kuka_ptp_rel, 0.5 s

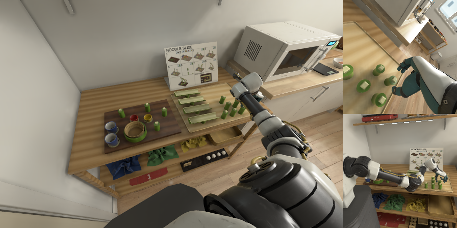R joints 13 58 70 21 -80 76, 364 -730 895, -1 1 -100, 1 -100 -1, 50, tips 15 14 125, 23 79 125, 6 79 125, -10 40 66, -22 39 59. Torso joints 352. Base. Head -29 47. Camera 77 -45 1450, 57 -32 -75, -48 -88 1

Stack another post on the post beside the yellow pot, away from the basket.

PTP_REL {A1 -0.31, A2 -1.28, A3 -1.57, A4 -0.73, A5 2.28, A6 0.46}
GRIP(40.2)
SET_thumb({thumb_x 0.2, thumb_y 5.6, thumb_z 0.0})
SET_index({index_x 0.0, index_y -4.9, index_z 0.0})
SET_middle({middle_x 0.0, middle_y -5.8, middle_z 0.1})
